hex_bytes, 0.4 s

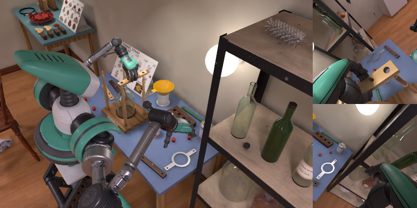R 89 823 726, 0 100 0, 79 0 61, 96, tips 15 -12 123, 21 106 124, 4 106 125, -13 107 122, -28 104 102. L -144 933 1295, 9 100 3, -66 4 75, 27, tips 14 -27 124, 24 -69 125, 6 -69 125, -10 -42 56, -22 -42 51. Base. Camera 2045, 0 66 75, 100 -1 0

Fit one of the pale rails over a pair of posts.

8008008008008008000008008008008008008008008008008008008008008008008268119527E27FD7EADE8800800800800800800800800800800800800800800800800800800
